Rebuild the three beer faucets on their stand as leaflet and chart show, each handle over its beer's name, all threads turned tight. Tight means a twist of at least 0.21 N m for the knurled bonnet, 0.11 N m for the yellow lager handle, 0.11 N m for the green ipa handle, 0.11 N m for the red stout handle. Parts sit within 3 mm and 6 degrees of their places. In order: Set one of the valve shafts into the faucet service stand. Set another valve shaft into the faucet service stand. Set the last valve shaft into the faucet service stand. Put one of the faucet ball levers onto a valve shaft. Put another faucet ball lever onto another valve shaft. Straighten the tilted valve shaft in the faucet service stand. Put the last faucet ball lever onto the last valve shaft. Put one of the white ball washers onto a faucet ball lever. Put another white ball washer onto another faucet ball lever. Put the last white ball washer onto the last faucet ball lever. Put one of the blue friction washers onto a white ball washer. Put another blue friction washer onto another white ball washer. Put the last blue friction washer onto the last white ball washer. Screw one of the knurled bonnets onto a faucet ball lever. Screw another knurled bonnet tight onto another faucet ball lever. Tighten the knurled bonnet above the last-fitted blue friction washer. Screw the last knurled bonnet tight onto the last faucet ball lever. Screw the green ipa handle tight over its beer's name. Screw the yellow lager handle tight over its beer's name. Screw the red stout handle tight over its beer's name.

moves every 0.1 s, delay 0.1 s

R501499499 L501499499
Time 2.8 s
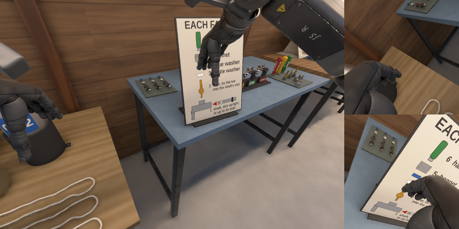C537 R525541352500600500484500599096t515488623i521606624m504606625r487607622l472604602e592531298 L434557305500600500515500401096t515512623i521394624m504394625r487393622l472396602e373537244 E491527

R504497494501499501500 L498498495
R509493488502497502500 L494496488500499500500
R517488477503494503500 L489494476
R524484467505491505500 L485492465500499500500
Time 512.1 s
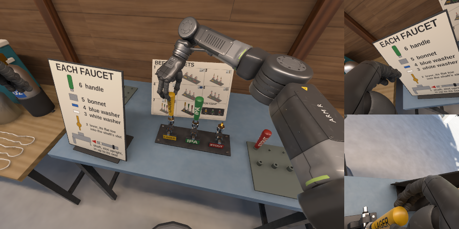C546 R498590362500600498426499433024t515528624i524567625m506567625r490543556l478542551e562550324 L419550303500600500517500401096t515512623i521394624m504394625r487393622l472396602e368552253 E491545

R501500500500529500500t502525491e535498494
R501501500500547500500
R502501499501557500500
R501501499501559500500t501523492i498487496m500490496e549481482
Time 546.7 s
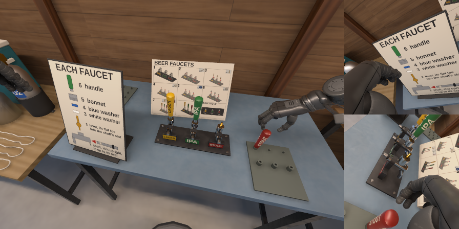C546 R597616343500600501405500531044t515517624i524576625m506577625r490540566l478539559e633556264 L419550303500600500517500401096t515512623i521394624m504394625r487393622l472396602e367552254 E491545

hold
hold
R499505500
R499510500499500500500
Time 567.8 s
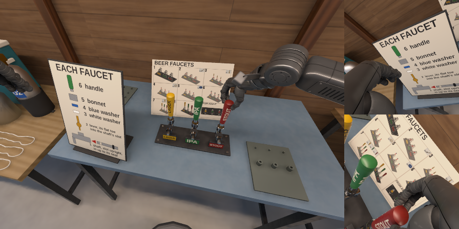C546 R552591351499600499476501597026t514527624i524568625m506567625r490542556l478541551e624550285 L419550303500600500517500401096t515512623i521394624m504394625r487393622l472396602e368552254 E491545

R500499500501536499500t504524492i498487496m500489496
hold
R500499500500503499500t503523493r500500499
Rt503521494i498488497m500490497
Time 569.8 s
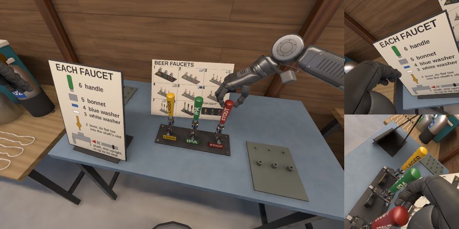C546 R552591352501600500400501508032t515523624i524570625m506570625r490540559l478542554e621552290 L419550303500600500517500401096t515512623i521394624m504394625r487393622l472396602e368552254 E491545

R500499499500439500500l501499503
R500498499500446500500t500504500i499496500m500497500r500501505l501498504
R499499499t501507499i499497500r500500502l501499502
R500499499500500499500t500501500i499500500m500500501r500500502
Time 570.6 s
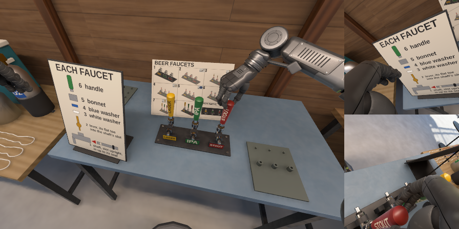C546 R551592352501600500403501476025t513527624i524567625m506566624r490540565l479539558e613552299 L419550303500600500517500401096t515512623i521394624m504394625r487393622l472396602e368552253 E491545

R499499498501557500500t507535485m500485494r500500497
R499499498501554500500t507530488i498484495m500487495r500500497l501501498e519495470
R498499498501552501500t506525491i497487496m500490496l500500498
R498499498501550501500t506518495i497490498m500493498r500500497l500500498
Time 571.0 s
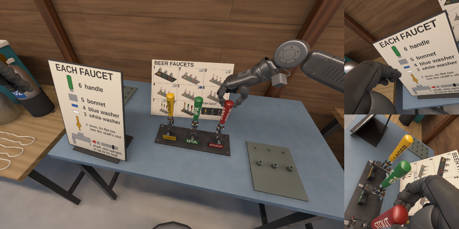C546 R552592352501600500413501550023t513528624i525567625m506565624r490540561l479540555e623551286 L419550303500600500517500401096t515512623i521394624m504394625r487393622l472396602e367552254 E491545

R498499498500549500500t505513497i498493499m501496499l500500498
R498500499500549500500t505508498i499494499m501498500r500501497l500501498
R498500499501549500500t504506499i499495499m500499500l500501498
R498500499501553499500t504505499i499496499l500501499
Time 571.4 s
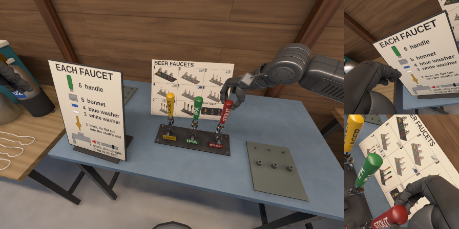C546 R552592352500600499463501593025t514527624i524568626m506566625r490541558l479540552e625550283 L419550303500600500517500401096t515512623i521394624m504394625r487393622l472396602e367552254 E491545

R498500499500556499500t503506499r500501500
R498499500501538499500t501502500i500498500m501500500
R499499500501512499500t499500500i501500500r500500501
R499500500500481500500t500499500i500501500m500501500r500499500
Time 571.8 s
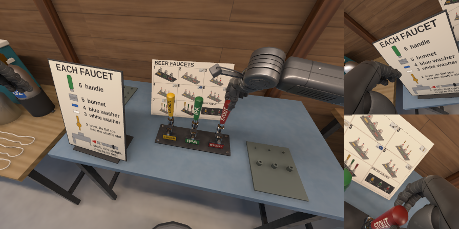C546 R552592351500600500521500598027t514525624i524568626m506567625r490542558l478541552e619548293 L419550303500600500517500401096t515512623i521394624m504394625r487393622l472396602e368552254 E491545

R499500499500459500500t501499500i500502500m500502500
R500499499500448500500t501499500i500503500m500502500l500499500
R501498500501448500500
R500498500501450501500
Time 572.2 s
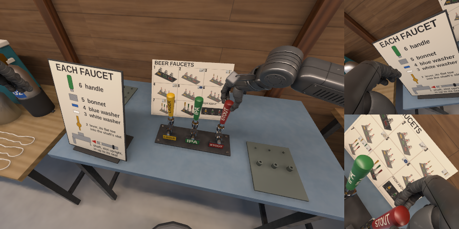C546 R551592351501600499469501595031t515524624i524571626m506570625r490541558l478540552e624550286 L419550303500600500517500401096t515512623i521394624m504394625r487393622l472396602e368552254 E491545

R499499500500451501500t500499500r500500501l500500501
R499498501500451501500m500501500r500500502l501500503
R499499501500449500500
R500499500500448500500r500500502l501499503e486501521
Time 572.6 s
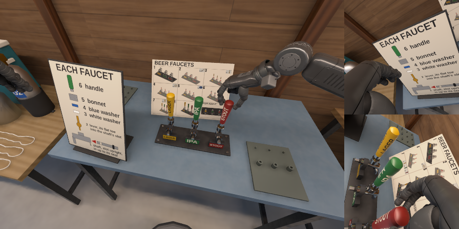C546 R551592352500600499417501556033t515523624i524572626m506570625r490540559l478540554e625552283 L419550303500600500517500401096t515512623i521394624m504394625r487393622l472396602e368552254 E491545

R500499499500445500500i499499500r500499503
R500498499500443501500l500499503
R500499499500440501500r500500502l500500503e468501540
R500499499500439500500r500500502
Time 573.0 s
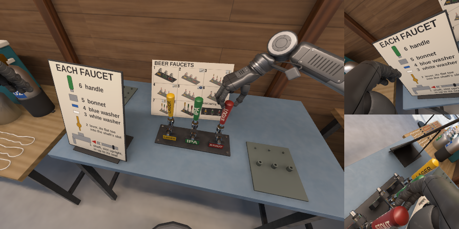C546 R551592352500600500401500483032t515523624i524571626m506571625r490540562l479539557e618554294 L419551303500600500517500401096t515512623i521394624m504394625r487393622l472396602e368552253 E491545

R500499499500451499500t500504500i500496500m500496500r500501504l500500502
R499499499500476499500t501510498i500494499m500495499r500501502l500500501
R500499499500507499500t500501500i500498500m500499500r500500502
R501499498500536499500t500507498i500496499m500497499e525498478
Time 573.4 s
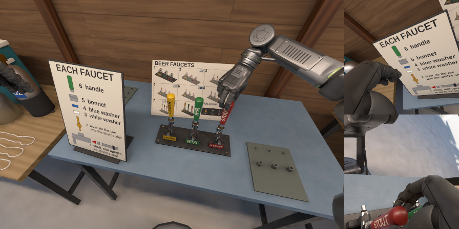C546 R552592351500600500423500436027t515526624i524568626m506568625r490540565l478539559e607554305 L419551303500600500517500401096t515512623i521394624m504394625r487393622l472396602e368552253 E491545

R501500498500554500500t502520494i499490497m500492497r500500498l501501498
R501500499500561500500t504531489i498484495m499486494
R500499499501559500500t505529490m499487495r500500497l501500497
R499499499501557500500t505527491r500500497l500500498
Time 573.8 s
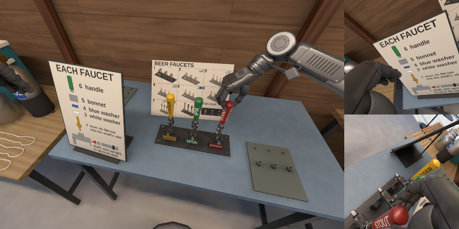C546 R551593352501600499400501501024t514528624i524567625m506566624r491540564l479540557e617554294 L419551303500600500517500401096t515512623i521394624m504394625r487393622l472396602e367552253 E491545

R499499499501555500500t505525492i497486496m500489496l500500498
R499499499501552501500t504522493i498488497m500491497r499500497l500500498e512494479 Le501500500
R499499499501550500500t504517495i498491498m500493498l500501498
R499500499501549500500t503514496i499492498m501495498r500500497l500501498
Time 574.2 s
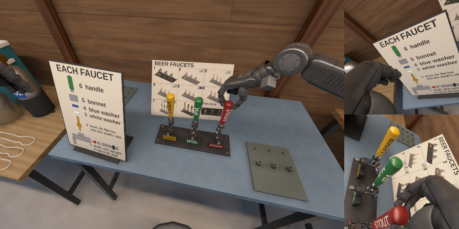C546 R552592352500600499427501568024t514527624i524567625m505566625r490540560l479540555e625553284 L419551303500600500517500401096t515512623i521394624m504394625r487393622l472396602e367552253 E491545

R499500499501550500500t503510498i499494499m501496499r500501497l500501498
R499500499500552500500t502507499i499495499m500497499l500501498
R500500500500556500500t503509498i499494498l500501498e482491528
R500500500500553499500t503508498r500501499
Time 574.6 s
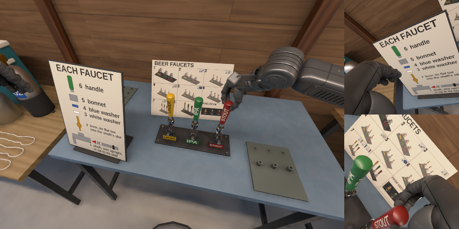C546 R552592352499600499487501599026t514527624i524568626m506567625r490541557l478541552e624551285 L419551303500600500517500401096t515512623i521394624m504394625r487393622l472396602e367552253 E491545

R500499500501533498500t503509498i499494499
R500499500501513498500t502513497i498492499m500495499r500502499
R501499500500502499500t503519494i498490497m500492497
Rt503518495i498490497m500493497
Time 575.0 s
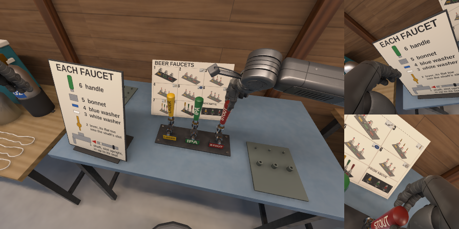C546 R552592352500600500526500597025t515526624i524567626m506566625r490542556l478542551e618548294 L419551303500600500517500401096t515512623i521394624m504394625r487393622l472396602e368552253 E491545

Rt503516496m500494498
Ri499491498
hold
Rt502515496
R501500500t501513497i498492498m500495499
Rt501512497m500496499
Rt501511498i499493499
Rt501510498i499494499m501497499
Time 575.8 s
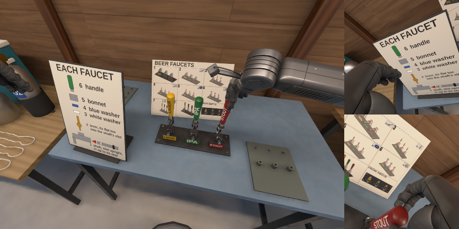C546 R552592352500600500526500597025t515526624i524567626m506566625r490543556l478542551e618548294 L419551303500600500517500401096t515512623i521394624m504394625r487393622l472396602e368552254 E491545

Rt501509498
Rt501508498i499495498m500498499
R500500500500498500500t500504500i500498500m500499500
R500500500500493500500t499500500i500501500m499500500
R500500500500478500500t500499500m500501500
R500500499499459500500t500499500i500502500m500502500
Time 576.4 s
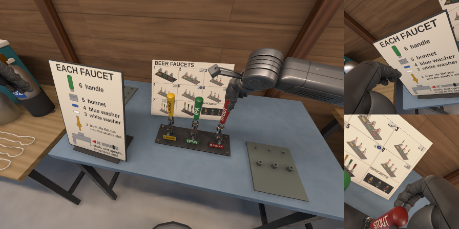C546 R552592352500600500520500598028t515524625i524568626m506566625r490543556l478542551e618548293 L419551303500600500517500401096t515512623i521394624m504394625r487393622l472396602e368552253 E491545

R500499499500448501500t500498500i500503500m500503500
R500498499500448501500t500498500i500503500m500503500
R500498500501449501500t500499500m500502500
R499498501501450501500i500501500r500499502l501498502e502501495
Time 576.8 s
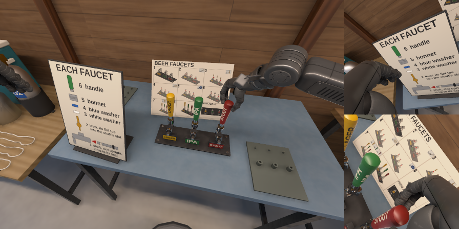C546 R552592352501600499455501589033t515522625i524571626m506570625r490543556l478542551e625551284 L419551303500600500517500401096t515512623i521394624m504394625r487393622l472396602e367552254 E491545

R499498501500451501500m500501500r500498506l501497503
R499498500500450501500r500499504l500499504
R499499500500449501500l500499503
R500499500500446501500t500501500i500499500r500500502
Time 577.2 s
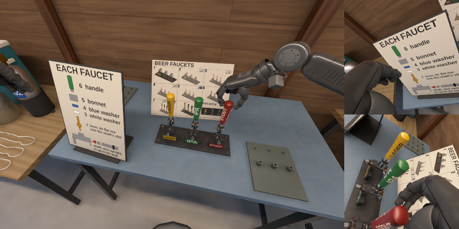C546 R552592352500600500409501541034t515522625i524571626m506571625r490541561l478540555e624552285 L419551303500600500517500401096t515512623i521394624m504394625r487393622l472396602e368552253 E491545

R500499499500443500500l500500502e474500535 Le501500500
R500499499500442500500r500500502l500500502
R499498499500444500500t500503500i500497500m500498500r500499504l501500504
R499499499500463500500t500506500i500494500m500495500
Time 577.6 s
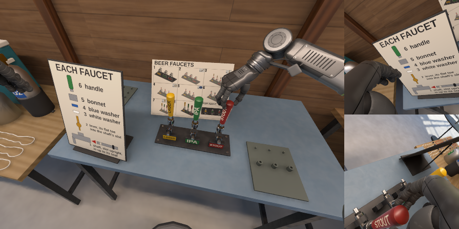C546 R552592352500600500406500466033t515523625i524570626m506571625r490541563l478539557e615552297 L419550303500600500517500401096t515512623i521394624m504394625r487393622l472396602e367552253 E491545

R500499499500489499500
R501499498500519499500t500506498i499496499m500498499e513497486
R501499498500542499500t502522493i498489496m500492496r500500498l500500498
R501500499500555500500t504533487i497483494m500487494r500500497
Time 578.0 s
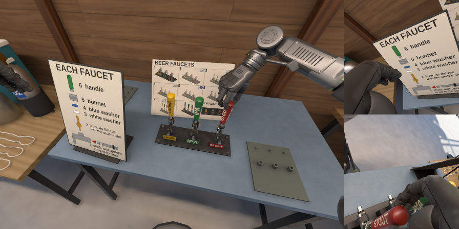C546 R552592352500600500408500462027t514525625i524567626m506567625r490540566l479539560e611553301 L419551303500600500517500401096t515512623i521394624m504394625r487393622l472396602e368552253 E491545

R501499499501558500500t505533487m500487494l501500497
R500499499501556500500t505534486i498482494m500486494r500500497l501500497
R499499499501553500500r500500497
R499499499501551500500t505531488m499487495r500500497l500500497e513495478
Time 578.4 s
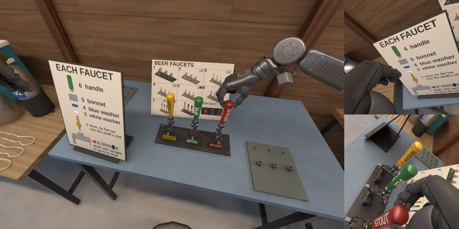C546 R552592352501600499407501536024t514528624i525567625m507567624r491540562l479539556e622553288 L419550303500600500517500401096t515512623i521394624m504394625r487393622l472396602e367552253 E491545

R499499499501549500500t506528490i497485495m499488496r500500497
R499499499501549500500t506524492i497487496m499490497l500500498
R499499500501550500500t506521493i497488496m500492497r499501497l500501498
R499500500500550500500t505518494i498490497m500494498e492493514
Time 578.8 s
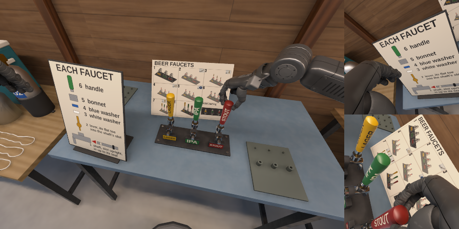C546 R552592352500600500449501586024t514528624i525567625m506566624r491540559l479539553e626551282 L419551303500600500517500401096t515512623i521394624m504394625r487393622l472396602e367552253 E491545

R499500500500553500500t504517495m500495498
R500499500500554499500t503516496i498491498r500501499l500501499
R500499500501536499500t501507498i499496499m500498499
R500499501501512499500t501500500i500501500m500499500r500500501l500500501
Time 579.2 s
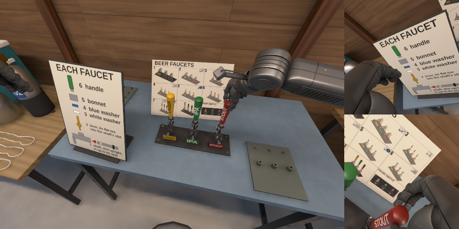C546 R552592352499600499517501599025t514527624i525567625m506567624r490541557l478541552e621549290 L419551303500600500517500401096t515512623i521394624m504394625r487393622l472396602e368552254 E491545

R501499500500486499500t502499500i500502500m500501500r500499501l500499501
R501499500499470500500t502499500i500503500m500502500
R501499500500462500500t501499500i500503500m500503500
R501499500500460500500t500499500
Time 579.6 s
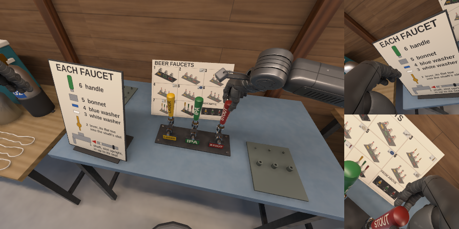C546 R552592352500600499496501600030t515524624i525569625m506568625r490540558l478540553e621549289 L419551303500600500517500401096t515512623i521394624m504394625r487393622l472396602e368552253 E491545

R500499500500459500500t500499500m500501500
R500499500500460500500t500502500i499498500m501500501r500500506l501499506e507500487
R499499500501474501500t500505500i499495500m501496501r500500508l501499507
R500499500501494501500
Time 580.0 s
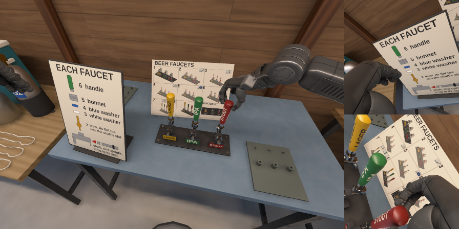C546 R552592352501600500445501584030t515524624i524570625m506570625r490540561l479539556e625551283 L419551303500600500517500401096t515512623i521394624m504394625r487393622l472396602e368552253 E491545

R500500499500516500500t500504499i500499499m500499499
R500500499499531500500t502519495i499493498m499493497r500500499l500501499
R499499499500539500500t504532488i498485495m499486494r500500497l501500497
R499499500500541500500t507541480i497478492m499481491l501500497
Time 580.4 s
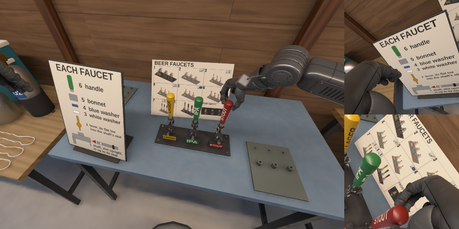C546 R552592352500600499466501594025t513527624i524568625m506566625r490540565l479539559e625550283 L419550303500600500517500401096t515512623i521394624m504394625r487393622l472396602e367552254 E491545

R500499500501541500500r500500497l501500497
R501498500500540500500t511539482i496478493m500480492r500500497e482491525
R501498501500529499500t513536484i496481493m500482492l500500498
R502498501500514499500t514531487i496484495m499484494r500500497l500500498
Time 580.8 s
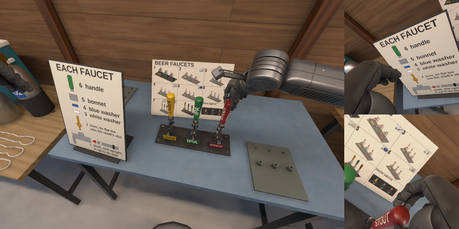C546 R552592351499600500519500598022t507529623i526565625m507567625r490540561l479539555e620548291 L419550303500600500517500401096t515512623i521394624m504394625r487393622l472396602e368552253 E491545

Rt516525491i496488496m498488495l500500498
Rt516518495i497492498m499492497r500501497l500501498
Rt513513497i497494498m500498499l500501498
R498498501500499500500t506507499i499495499m500499500r500500499l500500499
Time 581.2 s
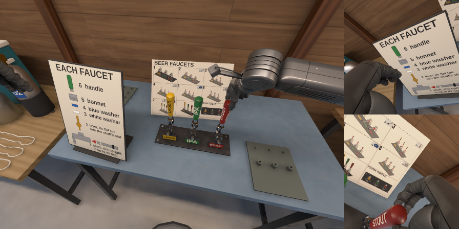C546 R552592352500600500526500597021t512529624i525567625m506563624r490540558l479540552e618547294 L419550303500600500517500401096t515512623i521394624m504394625r487393622l472396602e367552254 E491545

R497499501500495500500t499502499i500498499m500500501r500499501l500499501
R497499501500487500500t498500499i501499499m500501500
R497499500500472500500t498500500i501501500m500502500r500500501
R498499499500460500500t500500499i500502500m500502499
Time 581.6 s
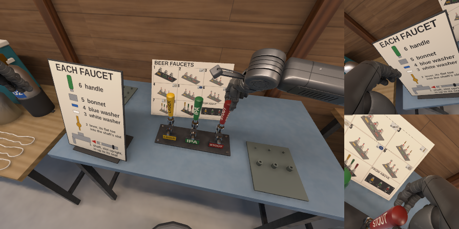C546 R552592352500600500515500599026t510525624i525567625m506564624r491540558l478539553e619548292 L419550303500600500517500401096t515512623i521394624m504394625r487393622l472396602e368552253 E491545

R499499499500455500500t500500499i500503500m500502499
R500498500500461500500t502496500i500503500m500504500r500500502l501500502
R500498500501477501500t504496501i499501501m500505501
R500499500501491501500t504498501r499501504l500501504
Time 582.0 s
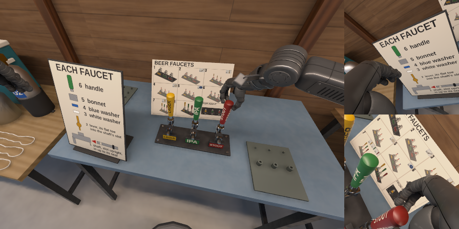C546 R552592352501600500461501592032t511523623i525571625m506569624r491540560l479539554e624550284 L419550303500600500517500401096t515512623i521394624m504394625r487393622l472396602e367552254 E491545

Rm500501501r499500504l500500503
Rt502505501i500495500m500496501r500500505l500500504
Rt501505500i500493499
Rt501505500i500494500m500495500
